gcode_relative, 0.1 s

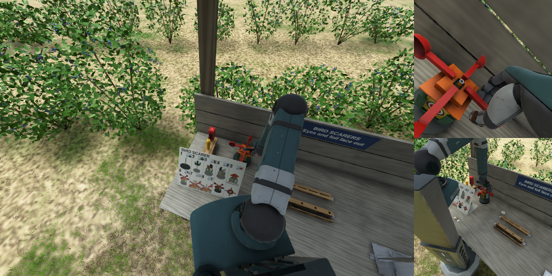R 498 -255 165, 0 0 -100, 85 -53 0, 29, tips 15 25 124, 21 69 126, 4 68 125. Base. Camera 13 160 1051, 59 -11 -80, -17 -98 0

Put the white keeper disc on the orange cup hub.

G91 G1 X2.8 Y-1.5 Z1.0 A0.0 B0.0 C0.0 S58.5
M100 (thumb) 0.0 -6.0 0.0
M100 (index) 0.0 6.0 0.0
M100 (middle) 0.0 5.0 0.0
